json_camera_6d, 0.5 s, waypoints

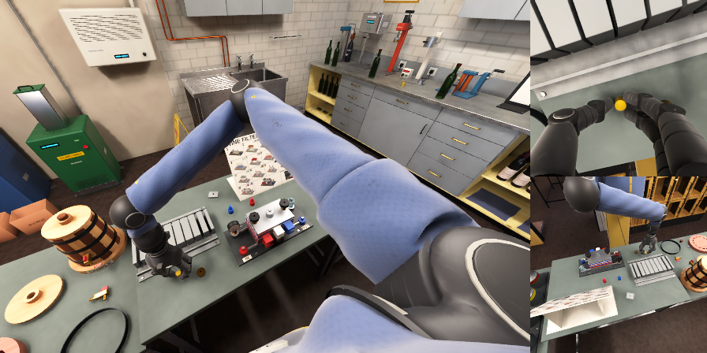R -330 359 724, 0 74 67, 99 -11 13, 16, tips 0 -20 176, 15 17 178, -15 19 178. Base. Camera 777, 0 -74 -67
{"arm": {"position": [-0.330, 0.359, 0.724], "rotation": [-0.171, -0.662, 0.730, 0.985, -0.115, 0.127], "gripper": 0.016, "thumb": [0.000, -0.020, 0.176], "index": [0.015, 0.017, 0.178], "middle": [-0.015, 0.019, 0.178]}, "base": [0.000, 0.000, 0.000]}

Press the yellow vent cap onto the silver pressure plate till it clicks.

{"arm": {"position": [-0.330, 0.360, 0.724], "rotation": [-0.171, -0.662, 0.730, 0.985, -0.115, 0.127], "gripper": 0.008, "thumb": [0.000, -0.018, 0.176], "index": [0.015, 0.014, 0.178], "middle": [-0.015, 0.011, 0.178]}, "base": [0.000, 0.000, 0.000]}
